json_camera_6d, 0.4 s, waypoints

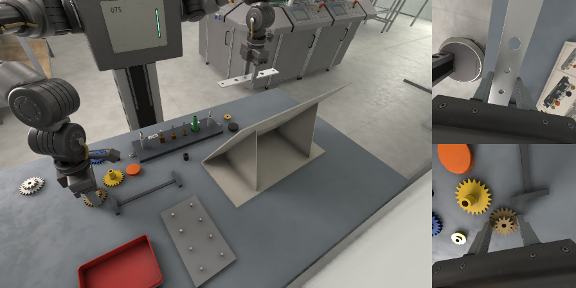R -334 135 579, -6 70 71, 51 64 -58, 48. L 134 -267 840, -6 70 71, 52 63 -58, 39. Base. Camera 1401, 6 -70 -71
{"right": {"position": [-0.334, 0.135, 0.579], "rotation": [0.856, -0.329, 0.399, 0.513, 0.636, -0.576], "gripper": 0.048}, "left": {"position": [0.134, -0.267, 0.840], "rotation": [0.854, -0.333, 0.400, 0.517, 0.632, -0.577], "gripper": 0.039}, "base": [0.000, 0.000, 0.000]}

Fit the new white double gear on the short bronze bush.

{"right": {"position": [-0.367, 0.111, 0.561], "rotation": [0.856, -0.333, 0.395, 0.514, 0.632, -0.580], "gripper": 0.053}, "left": {"position": [0.134, -0.268, 0.840], "rotation": [0.854, -0.334, 0.399, 0.517, 0.633, -0.576], "gripper": 0.029}, "base": [0.000, 0.000, 0.000]}
